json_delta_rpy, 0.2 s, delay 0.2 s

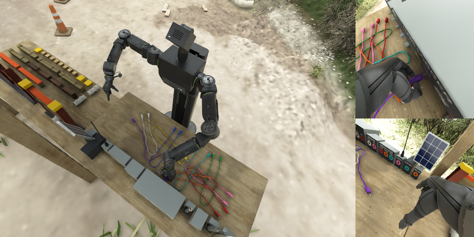R 393 -349 172, -2 26 -97, 100 9 0, 61, tips 13 -11 103, 13 89 104, 5 37 63, -8 34 56, -18 32 50. L 622 297 32, 32 -35 -88, 2 -93 37, 4, tips 14 -27 90, 15 -48 92, 5 -38 53, -9 -37 46, -19 -35 43. Base. Camera 838 416 1182, -48 -23 -85, -56 83 9

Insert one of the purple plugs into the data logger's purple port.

{"left": {"position": {"x": 3.5, "y": 0.0, "z": 0.1}, "grip": 0.00, "thumb": {"thumb_x": -0.1, "thumb_y": -0.7, "thumb_z": -1.0}, "index": {"index_x": 0.0, "index_y": 1.0, "index_z": -1.0}}}
